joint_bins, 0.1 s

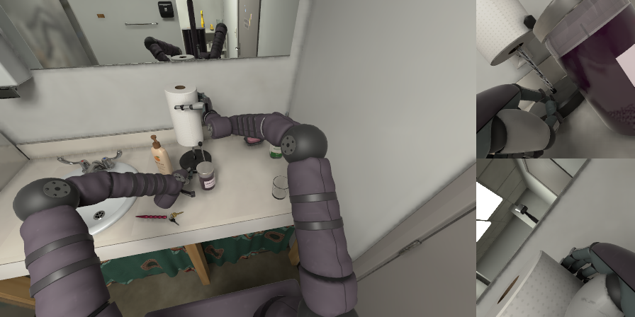R joints -10 48 0 75 164 27 -96, 857 63 388, 58 82 0, 82 -58 0, 111, tips 14 -23 138, 21 102 140, 4 102 141, -13 103 137, -28 106 121. L joints 20 54 29 104 13 -37 -55, 720 124 2, 43 -10 -90, -88 18 -45, 0, tips 34 -88 105, 30 -118 140, 5 -31 67, -9 -29 61, -21 -30 56. Torso joints 582. Camera 56 -15 762, 72 -14 -68, -19 -98 0

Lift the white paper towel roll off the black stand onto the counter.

123 124 124 121 125 117 135 213 129 127 128 128 129 128 128 128 128 128 129 128 128 128 128 128 128 128 128 128 128 128 0 128 128 128 128 128 128 128 128 128 128 128 128 128 128 128 128
